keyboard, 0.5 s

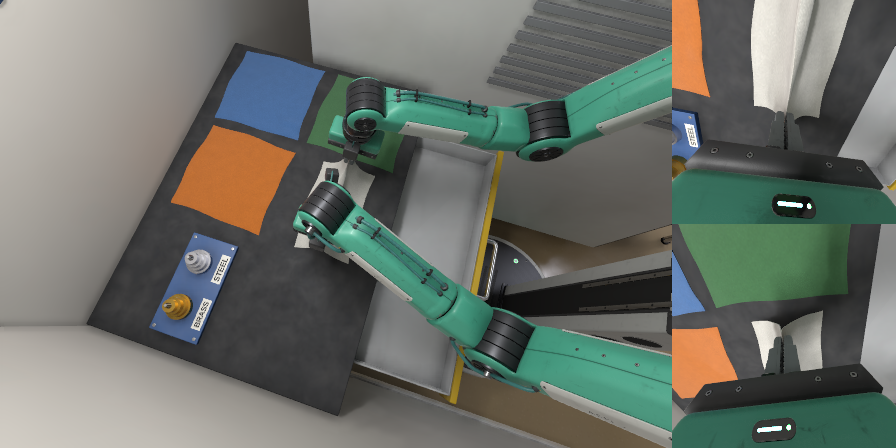R 36 699 384, -9 100 3, 95 9 -31, 3. L -30 700 185, -8 100 3, 95 8 -31, 3. Base. Camera 1606, 0 96 30, 100 0 0

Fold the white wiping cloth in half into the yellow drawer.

R> d6 r46 s4 i2 j6 L> d5 r47 s4 i2 j6
